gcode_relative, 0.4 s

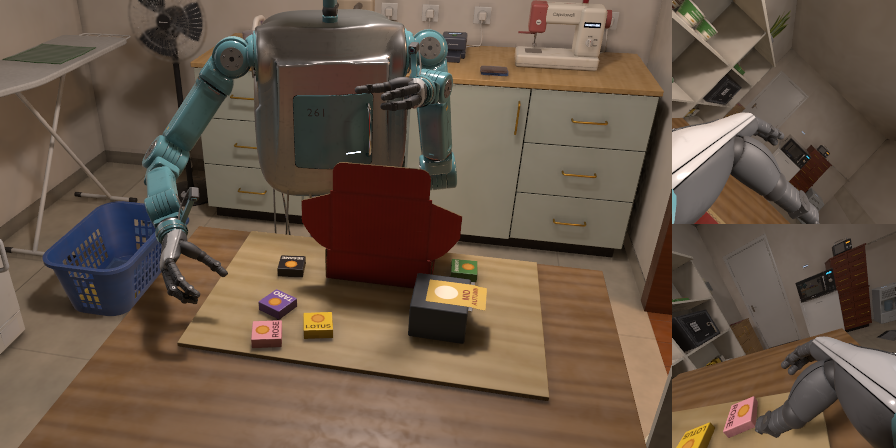R 582 -295 108, 48 75 -46, 85 -53 2, 76, tips 15 1 125, 21 92 125, 4 92 125. L 463 44 439, 29 -96 4, -95 -29 -13, 96, tips 15 12 123, 21 -106 124, 4 -106 125. Base. Camera 1666 -152 834, -87 9 -49, 10 99 0

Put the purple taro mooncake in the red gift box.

T1 G91 G1 X-27.5 Y69.0 Z-12.6 A-11.1 B9.1 C-6.2 S76.0
